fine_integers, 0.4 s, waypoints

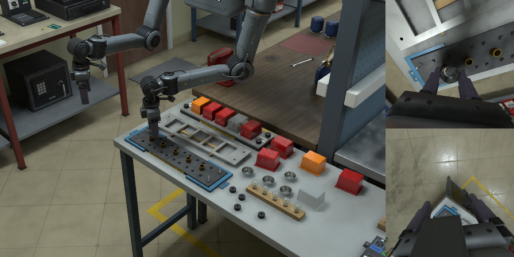R 540 -246 208, 0 0 -100, -63 -78 0, 94. L 400 -2 72, 0 0 -100, 50 87 0, 44. Base. Camera 1418 1213 1154, -59 -58 -56, -69 72 -1
54019,-24589,20758,29605,-10412,20,9400,40000,-158,7248,-8092,-30347,-71,4372,0,0,0

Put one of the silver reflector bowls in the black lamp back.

54070,-24558,20786,29612,-10414,12,9400,39968,-1572,6048,-8065,-30370,-58,4200,-34,-31,0
